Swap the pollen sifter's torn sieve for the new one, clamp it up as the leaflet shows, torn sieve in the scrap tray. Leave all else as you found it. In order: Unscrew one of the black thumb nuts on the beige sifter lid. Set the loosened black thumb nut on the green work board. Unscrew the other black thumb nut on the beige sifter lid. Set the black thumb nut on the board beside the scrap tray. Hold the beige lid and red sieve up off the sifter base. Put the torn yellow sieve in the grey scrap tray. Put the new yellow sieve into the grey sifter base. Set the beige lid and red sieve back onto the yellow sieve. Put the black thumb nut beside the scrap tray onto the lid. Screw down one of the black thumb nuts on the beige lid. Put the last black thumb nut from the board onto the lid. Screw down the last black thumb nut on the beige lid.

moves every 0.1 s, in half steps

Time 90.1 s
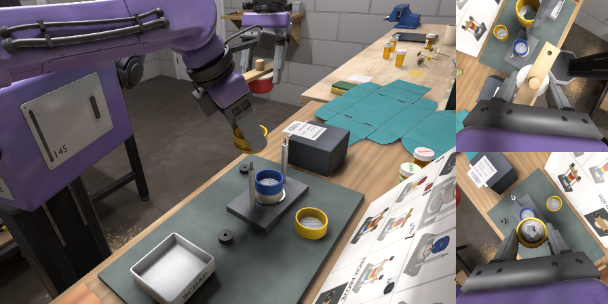C532 R505566363537592515538500408057e416517306 L514556404484591462407500538057e453495471

R410556412498522502500
R413570414498522502500
R413574416498522502500
R413576418500524502500
R413574418500522502500
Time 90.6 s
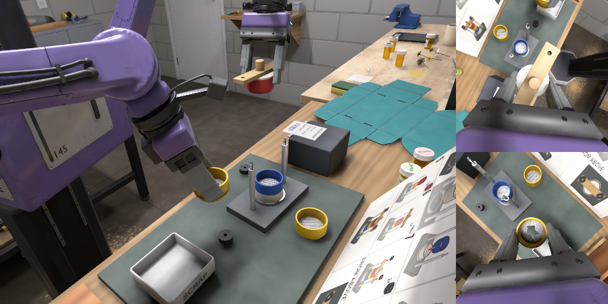C532 R488578346539592509524500403057e399521291 L514556404484591462407500538057e453495471

R415574420500522502500
R423568427500520500500
R434558439500518500500
R456540460
hold
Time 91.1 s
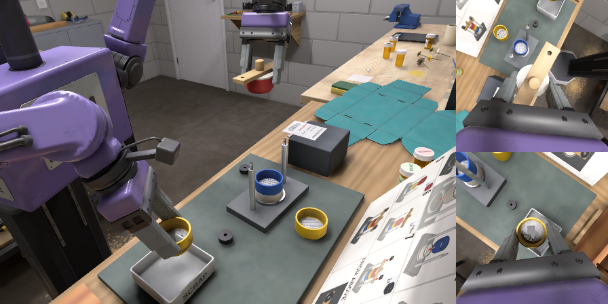C532 R473590332540592505511500401057e383530282 L514556404484591462407500538057e453495471

hold
R498502500
hold
hold
R500530498
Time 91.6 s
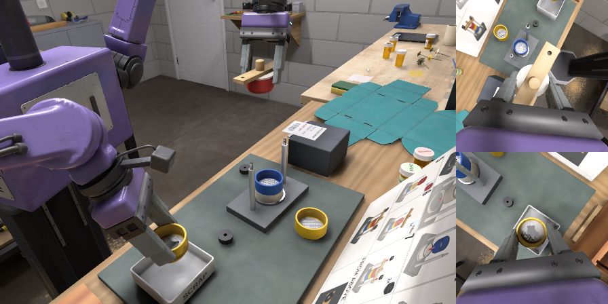C532 R472591331540592504510500400057e382531282 L514556404484591462407500538057e453495471

R500558498
R502574498
R500568498
R500550500
R498536500500500500510
